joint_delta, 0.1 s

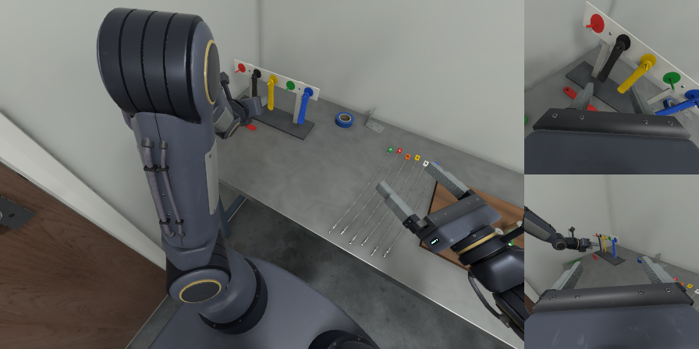R joints 5 -6 3 140 100 51 40, 376 -61 221, 56 83 -7, 83 -56 -5, 110. L joints -38 22 -70 124 -32 -29 -133, 519 389 105, 87 21 -44, 38 -86 34, 67. Torso joints 377. Camera 32 39 579, 48 31 -82, 54 -84 0

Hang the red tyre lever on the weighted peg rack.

R500500500500500500500500 L481474510468499638546500
